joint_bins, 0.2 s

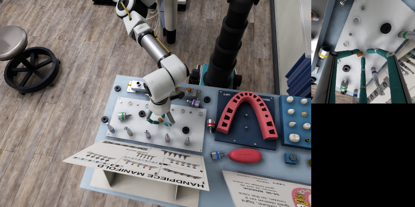R joints 44 40 -54 96 56 -95 41, 577 -258 22, 0 0 -100, 100 3 0, 25, tips 0 -19 200, 16 10 200, -16 10 200. Torso joints 490. Base. Camera 905 -147 868, -42 -17 -89, -22 97 -8

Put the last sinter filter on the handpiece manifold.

126 127 127 126 126 131 127 36 128 128 128 128 128 128 128 128 128 128 128 128 128
